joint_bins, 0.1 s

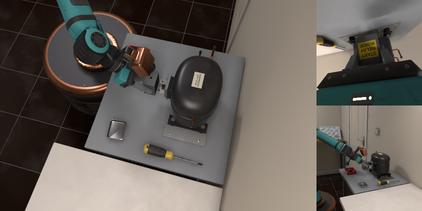R joints 28 -13 122 53 48 -80, 608 -145 107, 71 29 -64, -39 92 0, 55. Camera 876 -419 864, -24 27 -93, 79 61 -3

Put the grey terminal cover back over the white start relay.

126 129 127 128 126 129 106
